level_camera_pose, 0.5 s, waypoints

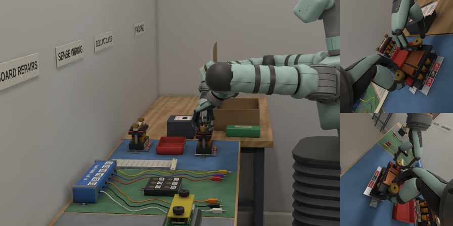R 127 486 2102, 1 100 1, -40 1 -92, 29, tips 12 19 104, 21 61 105, 5 61 105. L 114 485 1995, 1 100 1, 87 0 -49, 27, tips 14 -20 104, 20 -60 105, 6 -60 105. Base. Camera 588, 0 21 98, 100 2 0
R532621776501600501460501408029t500500500i500500500m500500500 L528621749501600501587500451027t500500500i500500500m500500500 B500500500

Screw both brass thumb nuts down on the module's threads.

R532621775500600500524500403016t502510498i498492499m500494499 L528621749500600500599500514010t500486497i499509498m500508498
